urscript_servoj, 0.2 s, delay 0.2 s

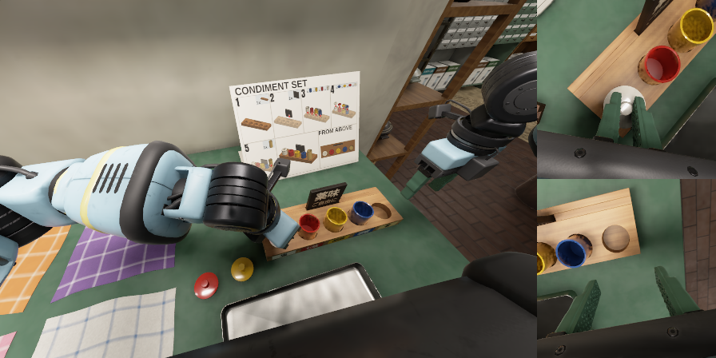R joints 113 83 -67 127 98 -103 40, 375 -392 160, 0 -1 -100, 7 -100 1, 66. L joints 116 13 -88 120 67 -77 54, 387 -81 97, 24 -36 -90, -83 -56 1, 14. Torso joints 362. Base. Head -12 48. Camera 207 -16 462, 65 -14 -74, -21 -98 0
servoj([1.9690, 1.4468, -1.1742, 2.2147, 1.7091, -1.8018, 0.7057]) # right
rq_move(102) # right
servoj([2.0319, 0.2205, -1.5406, 2.1025, 1.1686, -1.3375, 0.9398]) # left
rq_move(222) # left
set_torso([0.362])
set_base([0.000, 0.000, 0.0000])
set_head([-0.2089, 0.8399])

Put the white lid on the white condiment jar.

servoj([2.0261, 0.2191, -1.5467, 2.1009, 1.1600, -1.3346, 0.9400]) # left
rq_move(228) # left
set_base([0.000, 0.000, 0.0001])
